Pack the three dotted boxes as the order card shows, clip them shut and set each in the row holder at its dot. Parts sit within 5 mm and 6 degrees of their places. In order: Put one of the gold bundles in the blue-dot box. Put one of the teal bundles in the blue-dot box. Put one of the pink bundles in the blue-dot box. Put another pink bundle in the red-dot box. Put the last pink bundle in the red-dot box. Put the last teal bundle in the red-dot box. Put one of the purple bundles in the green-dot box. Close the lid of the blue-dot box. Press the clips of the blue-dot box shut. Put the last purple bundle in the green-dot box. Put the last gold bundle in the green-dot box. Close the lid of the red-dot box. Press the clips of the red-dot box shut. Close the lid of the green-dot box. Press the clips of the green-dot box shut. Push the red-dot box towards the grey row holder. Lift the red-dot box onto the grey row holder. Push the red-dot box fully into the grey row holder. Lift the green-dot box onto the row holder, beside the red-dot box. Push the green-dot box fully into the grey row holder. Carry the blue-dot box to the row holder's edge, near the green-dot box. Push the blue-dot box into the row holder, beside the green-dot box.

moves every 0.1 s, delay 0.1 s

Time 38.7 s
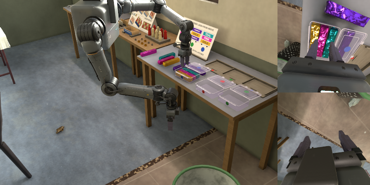C532 R537774587500600500478500403094e449707601 L573738714501600500577499564037e530639763

L471501539499484498500
L471501542500484498500
L471502542500484498500
L471502540499484498500
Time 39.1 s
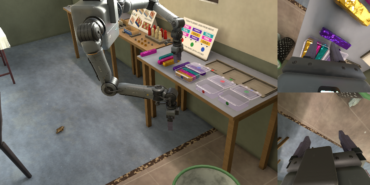C532 R537774587500600500478500403094e449707601 L561738732504600500559498581041e518638781

L470501541499484498500
L471501542500484498500
L471502541500484498500
L471501541499484498500
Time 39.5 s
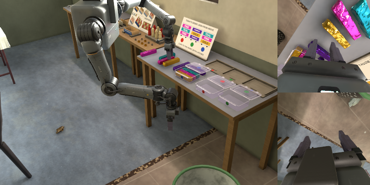C532 R537774587500600500478500403094e449707601 L549738751507600501537497593041e501634795

L471501541499484498500
L471501542499484498500
L471501542500484498500
L470502541500484498500
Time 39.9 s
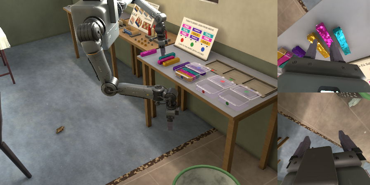C532 R537774586500600500477500403094e449707601 L537739770510599501513497599041e483628803

Re500500499 L471502541499485498500e461487506
L471501542499484498500
L471501541500484498500
L470501542500484498500
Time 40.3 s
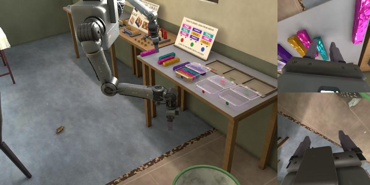C532 R537774586500600500478500403094e448707600 L525739789513599503489498599041e466622807

L471501541499484498500
L474501537500484497500
L478503532500484498500
L481509527500487499500
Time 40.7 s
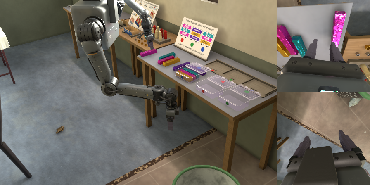C532 R537774587500600500478500403094e448707601 L514740806515599506465499594041e454617807

L484515523500490499500e496504500
L489518516500492499500
L494516508500494500500
L498509503
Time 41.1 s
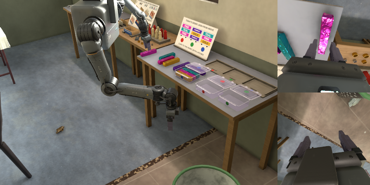C532 R537774587500600500477500403094e448707601 L508747815515599508452500587041e452618807

hold
hold
hold
L502505498
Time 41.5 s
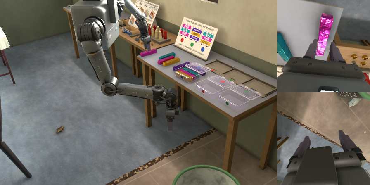C532 R537774587500600500477500403094e448707600 L508748816515599508450500587041e453619807

L503509497501499499500
L502511498
L500511499
hold
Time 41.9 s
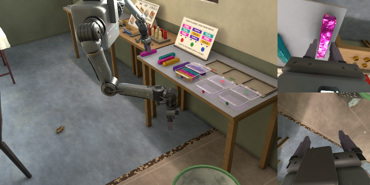C532 R537774586500600500477500403094e448707600 L509752815515598509450500586041e456620807

L500502500
hold
L500500500500500500487
hold
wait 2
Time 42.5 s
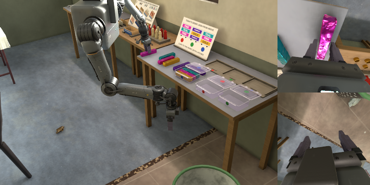C532 R537774586500600500477500403094e448707600 L509753815515598509450500586041e458621807

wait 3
L500500500500500500496
hold
hold
L500492500
L500482500
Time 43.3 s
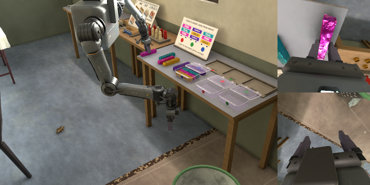C532 R537774586500600500477500403094e448707601 L509753815515598509450500586031e458621807

L501469498
L504459494
L512466485501504500500e484492497
L519481475502509500500
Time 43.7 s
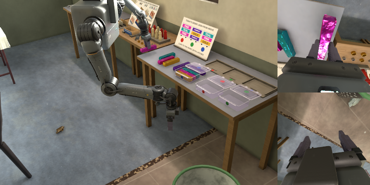C532 R537774587500600500477500403094e448707601 L509740813516598509450500586031e449615806

L526492464503511500500
L529498459504512499500
L531500457504512499500
L530500457504512499500
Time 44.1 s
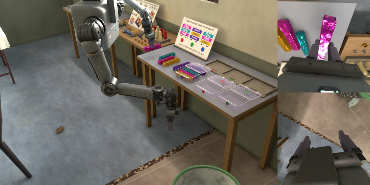C532 R537774586500600500477500403094e448707600 L519735799518598511464496593031e453617807

L530500457504512499500
L531500457503512499500
L531500457503512500500
L530500457504512500500
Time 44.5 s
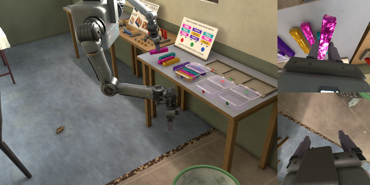C532 R537774586500600500477500403094e448707600 L531735779522597513481491598031e468623806

L530500457504513499500
L531500457504513499500
L531499457504512499500
L531499457504512499500e547513479
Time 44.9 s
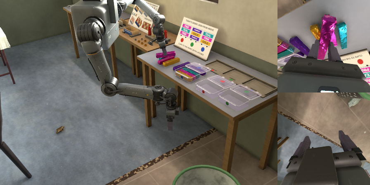C532 R537774586500600500477500403094e448707600 L544735760525596514500485599031e487631801

L530500458504512499500e546511475
L531500458504512499500e545510472
L530500457504512499500
L530499456504512499500
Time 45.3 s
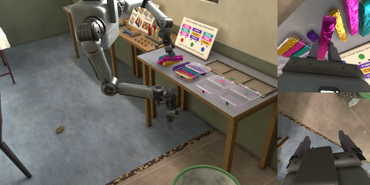C532 R537774587500600500478500403094e448707600 L557735740530594515518479596031e507636790

L530500456504512499500
L530500457504512499500
L530500457504512499500
L530499457504512499500
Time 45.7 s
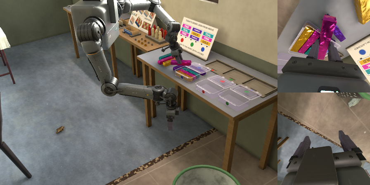C532 R537774586500600500477500403094e448707600 L569735721534593515535473590031e523640774

L530499457504512499500
L530500457504512499500e523501459
L530500456504513499500e521499457
L531499456504513499500e518499456
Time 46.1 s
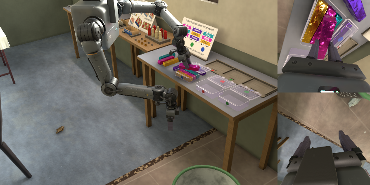C532 R537774586500600500477500403094e448707600 L582735701538592514550467580031e533642755

L530499457504512499500
L530499457504512499500
L530500457504512499500
L530500457503512499500
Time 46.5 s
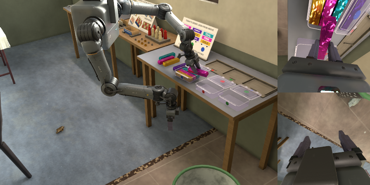C532 R537774586500600500477500403094e448707600 L594735681541590512564462567031e539643735

L528499459503511499500
L525499463503510499500
L520499471503509499500
L514500480502506499500
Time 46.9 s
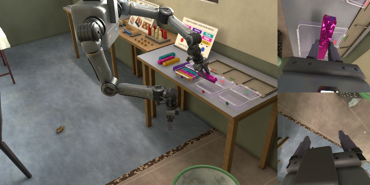C532 R537774586500600500477500403094e448707600 L606735663544589510574458553031e540643714

L508500490501503499500
L502500497
hold
hold
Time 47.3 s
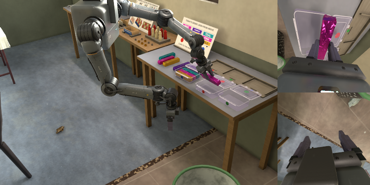C532 R537774586500600500477500403094e448707600 L609735657545589509576456548031e538644706

L503506498499500500500
L505513496
L505521496
L505524496500500499500
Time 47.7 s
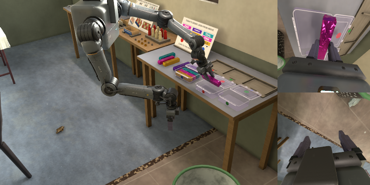C532 R537774587500600500478500403094e448707600 L611738656545589508576457548031e537646704

L504524499
L503521501
L502516501
L501511500500500500510
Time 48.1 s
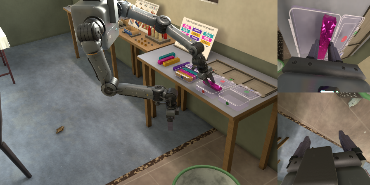C532 R537774586500600500477500403094e448707600 L612748655546589508576456548031e533653696

L501505500500500500505
hold
L500500501
hold
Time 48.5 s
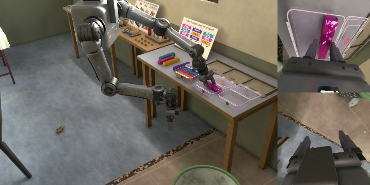C532 R537774586500600500477500403094e448707600 L613751655546589508576456548041e531655694

hold
hold
hold
L501496500
L502493501
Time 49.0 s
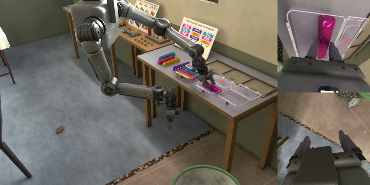C532 R537774586500600500477500403094e448707600 L613751656546588508576456548036e531655694

L505494503
L507497505
L505496503
L501494501
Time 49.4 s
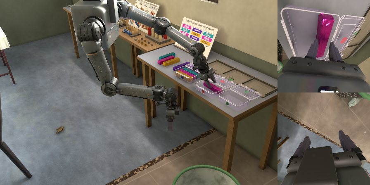C532 R537774587500600500477500403094e448707600 L615749657546589508576456548036e532654694

L499489502e507489512
L496484506499500500505e512484524
L490481515499498500500
L483480525499496501500
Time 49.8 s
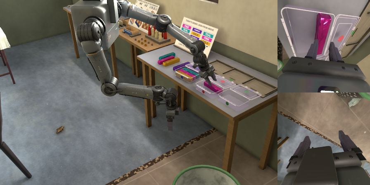C532 R537774586500600500477500403094e448707601 L614744658546589508576456548036e535649700

L479486530497491501500
L478495532495486501500
L475500537494483502500
L473501542495482502500e496500544
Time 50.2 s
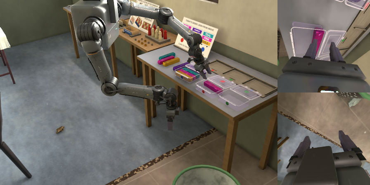C532 R537774587500600500478500403094e449707601 L606738670544589510569459560041e540645721

L472502545495483501500e493499546
L471502544494483501500
L470502545494483502500
L471501544495483502500
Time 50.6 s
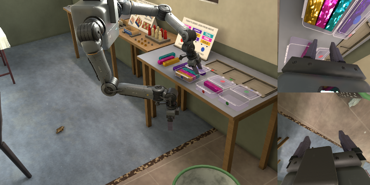C532 R537774586500600500477500403094e448707601 L595738690539591513552467579041e537645742

L471501544495483502500
L471502543494483502500
L470502544494483502500e478495539
L470501544495483501500
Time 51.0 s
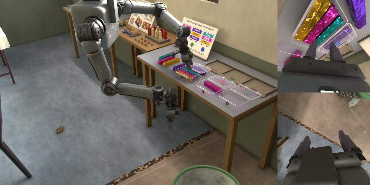C532 R537774586500600500477500403094e448707601 L583739710533593514530475592041e530645761

L472500543495483501500
L471501543494483502500
L471502544494483502500
L471501544495483501500
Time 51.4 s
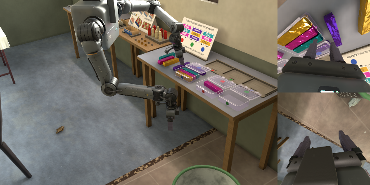C532 R537774586500600500477500403094e448707601 L571739729527595514505484599041e518643778

L471501543495483501500
L471501542494483502500
L471501543494483502500
L472501542495483501500
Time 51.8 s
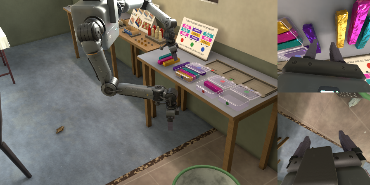C532 R537774586500600500477500403094e448707601 L559740749521597513479492598041e503638792

L474501537495483501500
L478502532495484501500
L482508528496486501500
L484515524498489501500
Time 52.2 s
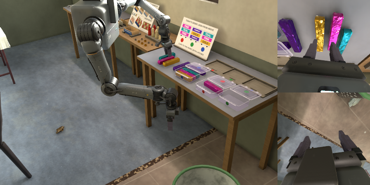C532 R537774587500600500477500403094e448707601 L548740766517598510455499590041e489632801

L489518516499492500500
L494517509499494500500
L497510504500497500500
hold
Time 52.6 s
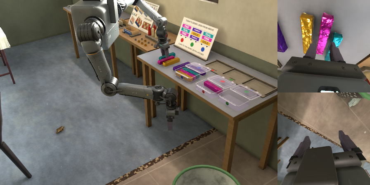C532 R537774586500600500477500403094e448707601 L543747774514599510443500582041e486632802

hold
hold
L502500499500501500500
L503501497500502500500
L504501496500502500500
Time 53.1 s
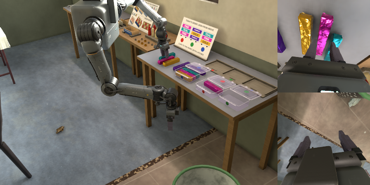C532 R537774586500600500477500403094e448707600 L543748774515598510443500583041e487632802

L503501497500502500500
L502505499500502500500
L501509500
L500511500
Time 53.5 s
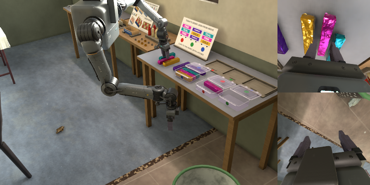C532 R537774586500600500477500403094e448707600 L545749773515598509446500584041e488633801

L499510500
hold
L500501500
hold
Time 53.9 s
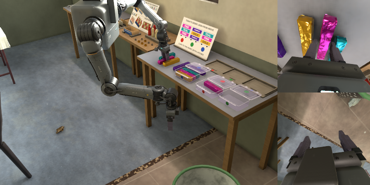C532 R537774586500600500477500403094e448707600 L545753773515598509446500584041e489635800

L500500500500500500488
hold
hold
hold
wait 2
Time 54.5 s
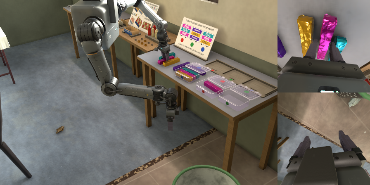C532 R537774586500600500477500403094e448707600 L545753773515598509446500584033e489635800

L500500500500500500496
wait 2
L500493500
L500483500
L503468499
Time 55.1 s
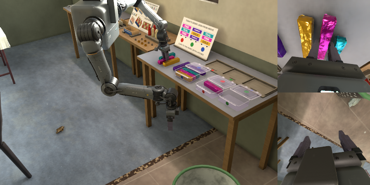C532 R537774586500600500477500403094e448707600 L544752773515598509446500584031e489634800

L506459495
L511467491498505500500
L515481486496510500500
L519492481494514500500
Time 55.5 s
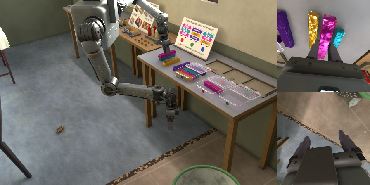C532 R537774587500600500478500403094e448707601 L547737771515598508449501586031e485630802

L522497478493516500500
L524499477493516500500
L526500477493516500500e521505492
L526500476493516500500
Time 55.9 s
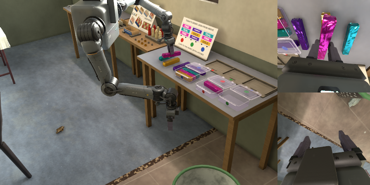C532 R537774586500600500477500403094e448707600 L556735761515599495469510595031e490632800

L526499476493516499500
L524500476493517499500
L524500476493517499500
L525500476493516500500
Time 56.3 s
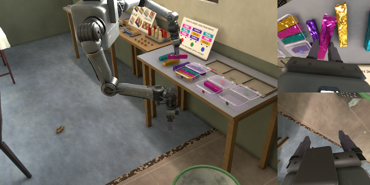C532 R537774586500600500477500403094e448707600 L566735750512597481494520598031e500635795

L525500476493516500500
L524500477493516500500
L523500477494516499500
L524499476493516499500
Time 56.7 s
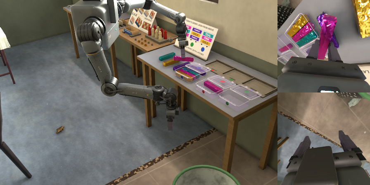C532 R537774586500600500477500403094e448707600 L577736739505595468518531593031e511638787

L524499477493516500500
L523500478494516500500
L522500479494515500500
L516500484496511500500
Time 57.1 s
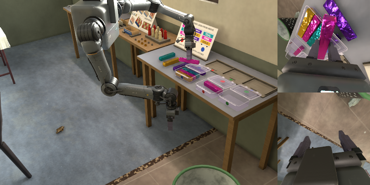C532 R537774586500600500477500403094e448707600 L586735729496591458540540582031e523641773

L511499490497507499500
L505500496
hold
hold
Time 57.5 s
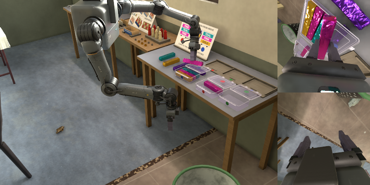C532 R537774586500600500477500403094e448707600 L591735723491589454550544575031e530642763

hold
B500500496
B500500485
B501499470
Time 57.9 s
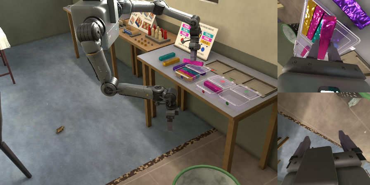C532 R536774586500600500477500403094e448707600 L592735722491589455551543574031e530642763

B501499455
B502500443
B502500435
B502500432
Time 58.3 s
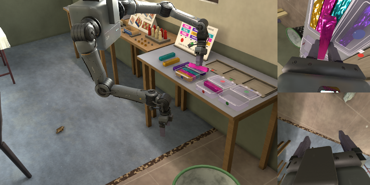C532 R524774571500600500463500407094e440707599 L599735698484589456561544566031e542642749

B501500433
B500500438
B500500446
B500500459
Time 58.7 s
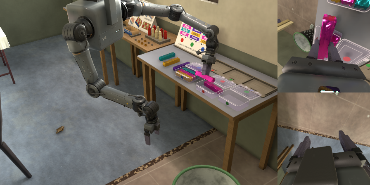C532 R504774555500600500445500416094e428707599 L603735664476589461573544553031e558642725

B500500474
B500500489
hold
hold
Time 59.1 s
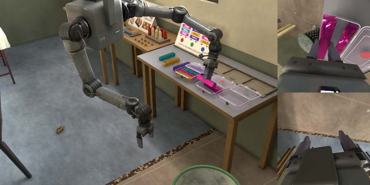C532 R497774550500600500439500420094e422707600 L603735653473589462576543548031e563642714

hold
hold
L501499499
L502499499
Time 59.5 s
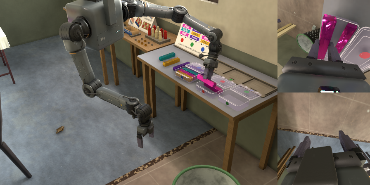C532 R497774550500600500440500420094e422707599 L603735653473589462576544548031e562642715

hold
hold
hold
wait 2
L502499500
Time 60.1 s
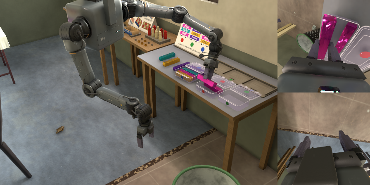C532 R497774550500600500440500420094e422707599 L603735653473589462576544548031e563642714

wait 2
L500500500
hold
L500501500
L501506497
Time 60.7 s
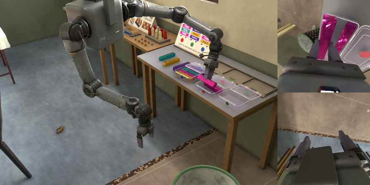C532 R497774550500600500440500420094e422707599 L604735653473589462576543548031e563642713

L502512494500501501500
L501520492
L500524493
L499524496
